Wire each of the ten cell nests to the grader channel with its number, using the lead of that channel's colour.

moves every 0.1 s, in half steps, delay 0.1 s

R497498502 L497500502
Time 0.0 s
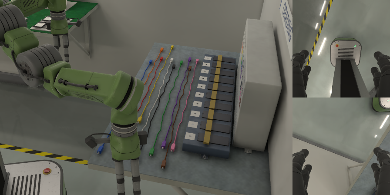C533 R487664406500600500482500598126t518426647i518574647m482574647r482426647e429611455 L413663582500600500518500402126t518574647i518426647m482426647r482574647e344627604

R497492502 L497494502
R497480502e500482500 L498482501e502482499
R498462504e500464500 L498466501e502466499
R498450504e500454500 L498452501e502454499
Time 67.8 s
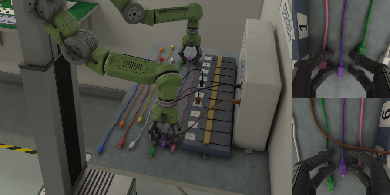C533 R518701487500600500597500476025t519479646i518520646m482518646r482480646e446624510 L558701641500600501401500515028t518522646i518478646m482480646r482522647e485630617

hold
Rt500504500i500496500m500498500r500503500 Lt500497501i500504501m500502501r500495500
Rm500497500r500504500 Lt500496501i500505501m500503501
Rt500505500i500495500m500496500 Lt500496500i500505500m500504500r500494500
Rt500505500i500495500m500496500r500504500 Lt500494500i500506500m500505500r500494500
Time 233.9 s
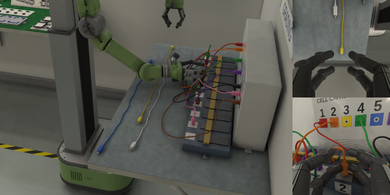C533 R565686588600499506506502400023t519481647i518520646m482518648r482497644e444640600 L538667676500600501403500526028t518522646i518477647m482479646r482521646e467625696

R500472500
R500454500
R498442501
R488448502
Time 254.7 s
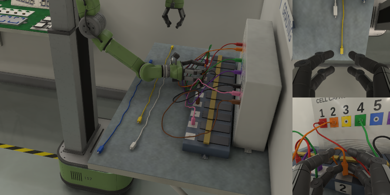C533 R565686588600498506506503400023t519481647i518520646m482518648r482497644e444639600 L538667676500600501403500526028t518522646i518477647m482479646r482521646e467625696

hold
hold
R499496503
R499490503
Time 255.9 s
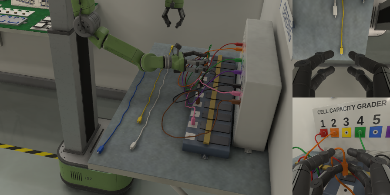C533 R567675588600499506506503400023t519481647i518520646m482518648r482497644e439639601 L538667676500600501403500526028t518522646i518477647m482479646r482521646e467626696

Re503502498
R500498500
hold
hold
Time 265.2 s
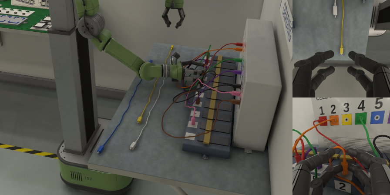C533 R565687588600501506506501400023t519481647i518520646m482518648r482497644e443640600 L538667676500600501403500526028t518522646i518477647m482479646r482521646e467626696

R497498502
R496496500502500499500
hold
hold
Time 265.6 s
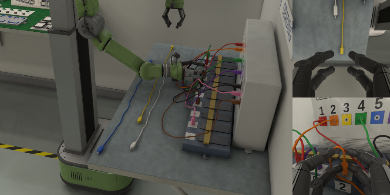C533 R565687588600501506506502400023t519481647i518520646m482518648r482497644e443640600 L538667676500600501403500526028t518522646i518477647m482479646r482521646e467626696

hold
hold
Ri500499500m500456472r500531475
Rt500495500i500505500m500496496r500488500
R497498502t500493500i500507500m500510498r500467502
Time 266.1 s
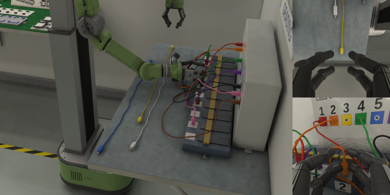C533 R565687588600501506506502400023t519481647i518519646m482518648r482497644e443640600 L538667676500600501403500526028t518522646i518477647m482479646r482521646e467626696

Ri500506500m500512497r500465501
Rm500512499r500479502
Rm500503501r500494501
Rt500503499i500497499r500498500
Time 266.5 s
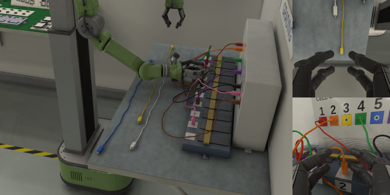C533 R565687588600501506506502400035t519474647i518526646m482528645r482466646e443640600 L538667676500600501403500526028t518522646i518477647m482479646r482521646e467626696

Rt500512496i500485495m500485497r500514497
Rt500520493i500473490m500474491r500528492
Rt500519493i500474490m500473490r500529492
R497498502t500508498i500489497m500484495r500513497
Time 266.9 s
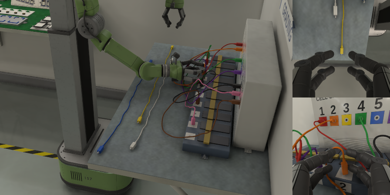C533 R565687588600501506506502400009t519486643i518512642m482519644r482479643e443640600 L538667676500600501403500526028t518522646i518477647m482479646r482521646e467626696

R491498505t500501502i500500503m500489498r500499503
R482496505t500483505i500521507m500510503r500481508
R470492503t500483504i500522506m500513503r500479507
R460488502m500513502r500487503
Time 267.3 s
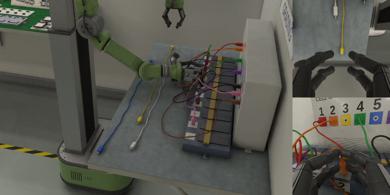C533 R564687587600501506506502400005t519488644i518509643m482518645r482485644e441640600 L538667675500600501403500526028t518522646i518477647m482479646r482521646e467626696

R459480500m500505501r500496500
R461472497m500499499r500500499
R469454494t500499500i500501500
R479438496r500500499
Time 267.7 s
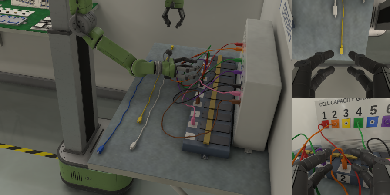C533 R556683587600501506506502400035t519475647i518526647m482528647r482473647e432639604 L538667676500600501403500526028t518522646i518477647m482479646r482521646e467626696

R489426493m500499500
R494418490r500501500
R498420488
R499428487
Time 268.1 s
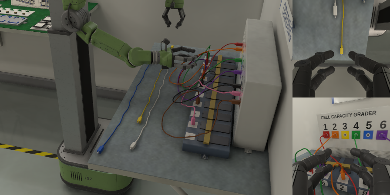C533 R553668586600501506506502400036t519474646i518526647m482526646r482474646e425635607 L538667676500600501403500526028t518522646i518477647m482479646r482521646e467626696

R500448488
R501470493
R501486497
hold
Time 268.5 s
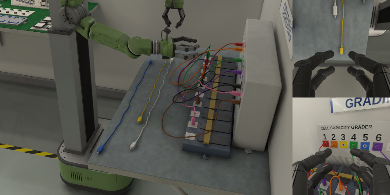C533 R553656583600501506506502400036t519474646i518526647m482526647r482474646e423633609 L538667676500600501403500526028t518522646i518477647m482479646r482521646e467626696

hold
R498500501
hold
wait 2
R500496496497502499500
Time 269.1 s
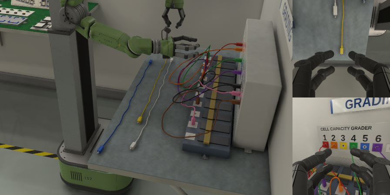C533 R553656583600501506506502400036t519474646i518526647m482526647r482474646e423633609 L538667676500600501403500526028t518522646i518477647m482479646r482521646e467626696

R505492488493506499500
R507486480487510498500
R509482472483514498500
R512478465477518499500
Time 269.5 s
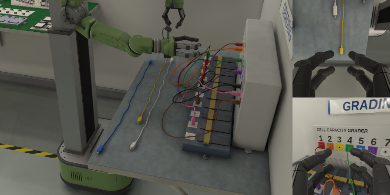C533 R554654580600500501501495400036t519474646i518526647m482526647r482474646e423633609 L538667676500600501403500526028t518522646i518477647m482479646r482521646e467626696

R515476457473522501500e507496492
R513474451470526503500
R512474447467528507500
R511476446464530514500
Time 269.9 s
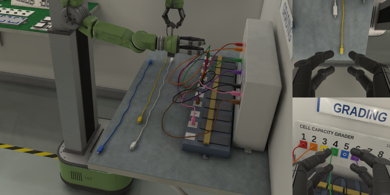C533 R558649570599500484484474405036t519474646i518526647m482526647r482474646e425633607 L538667676500600501403500526028t518522646i518477647m482479646r482521646e467625696

R508478445463532519500
R503484448464532525500e514492488
R498490453466530533500e516494488 Le500504500
R496500461467526544500e518494487 Le500506500
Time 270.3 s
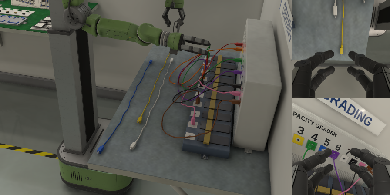C533 R559646558592507461471447420036t519474646i518526647m482526647r482474646e428631605 L538667676500600501403500526028t518522646i518477647m482479646r482521646e467625696

R493508467469520550500
R486518476473514557500e522496490
R479526480478508563500e523498492
R472532484484504569500e527494491 Le500502500
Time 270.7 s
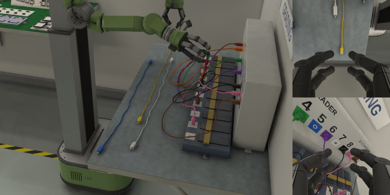C533 R557649551579530446487422439036t519474646i518526647m482526647r482474646e432630603 L538667676500600501403500526028t518522646i518477647m482479646r482521646e467626696

R462540482492500571500e533490493 Le500504500
R451548479501496571500
R441550474509492568500e537496493
R433546467515490567500e541498491
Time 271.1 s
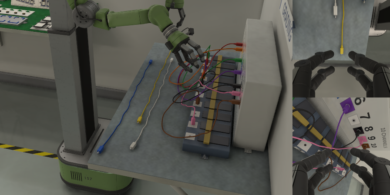C533 R548659546556562445529423443037t519474646i518526647m482526647r482474646e438628601 L538667676500600501403500526028t518522646i518477647m482479646r482521646e467627696

R426540464521488562500e542498485
R422532464526488554500e542494481
R420522465528484549500e540494477
R420510465528480541500e537494472
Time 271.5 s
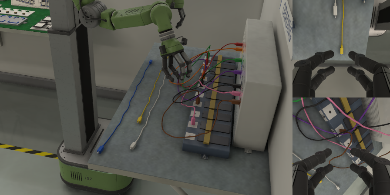C533 R532668539529588462563453438037t519474646i518526647m482526647r482474646e446628599 L538667676500600501403500526028t518522646i518477647m482479646r482521646e467627696

R423500466527478535500e533494470
R428494467526476529500e530492467
R431488468523472524500e524492466
R434484469518472520500e519492469
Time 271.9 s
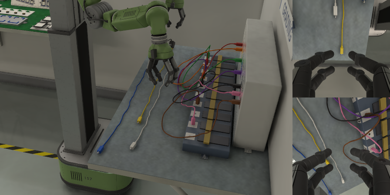C533 R516668533511598483582481446037t519474646i518526647m482526647r482474646e452627593 L538667676500600501403500526028t518522646i518477647m482479646r482521646e467627696

R439482470516472516500e513492470
R445482472514474513500e511492471
R452484472510478510500
R459486477507482508500
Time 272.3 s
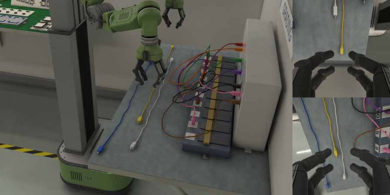C533 R504665527503600496593496463037t519474646i518526647m482526647r482474646e455625587 L538667676500600501403500526028t518522646i518477647m482479646r482521646e467627696

R467486482505484504500
R474490487504488502500e502500487
R483492491501492502500
R491496496501496502500e501504497 Le497490502
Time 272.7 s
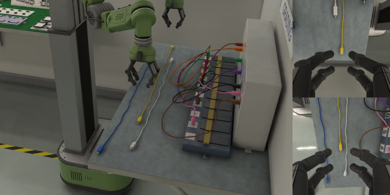C533 R498663523501600499596499473037t519474646i518526647m482526647r482474646e456624584 L538667676500600501403500526028t518522646i518477647m482479646r482521646e467627696

hold
hold
hold
hold
R499508503t500502500i500499500m500499500r500501500 L499508503
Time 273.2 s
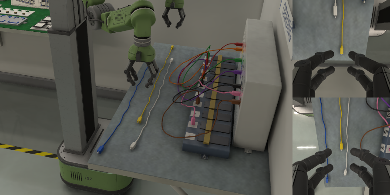C533 R497662522500600500597500475037t519474646i518526647m482526647r482474646e456624583 L538667676500600501403500526028t518522646i518477647m482479646r482521646e467626696

R499522503t500511497i500484496m500484496r500515496 L498522504
R499544503t500502500i500498500m500498500r500502500e494516510 L497538502
R498560501t500507498i500490497m500490497r500510497e493520511 L498552504e496514500
R497574502t500498502i500504502m500504502r500496502e497512506 L498564504e488522502
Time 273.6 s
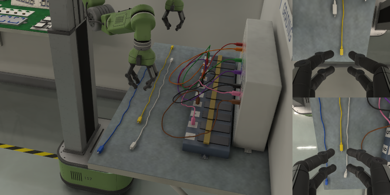C533 R497668522500600500597500474022t519480645i518518645m482518645r482482645e456626584 L538672676500600501403500526028t518522646i518477647m482479646r482521646e466628696

R497578502497500499500t500498501 L496568505
R498572504 L496558505499500498500
R499556503 L498542504
R499540503i500501500m500501500 L498526504
